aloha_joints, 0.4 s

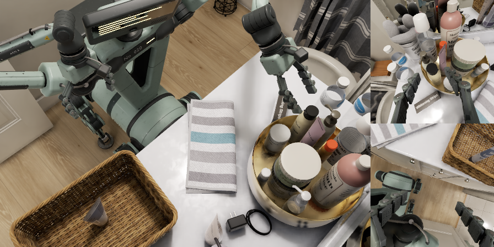R joints 22 124 44 130 149 -105 50, 230 -247 171, 21 -9 -97, 9 -99 11, 116. L joints 150 32 -119 97 -82 74 66, 625 146 221, 70 11 -71, 14 -99 -1, 66. Torso joints 231. Camera 760 -420 1016, -33 32 -89, 69 72 1
[2.612, 0.551, -2.075, 1.689, -1.436, 1.284, 1.159, 0.57, 0.389, 2.163, 0.765, 2.267, 2.596, -1.830, 0.879, 1.00, 0.231]

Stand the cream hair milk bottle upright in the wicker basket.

[2.553, 0.564, -2.107, 1.737, -1.512, 1.223, 1.218, 0.57, 0.390, 2.163, 0.765, 2.267, 2.596, -1.830, 0.879, 1.00, 0.231]
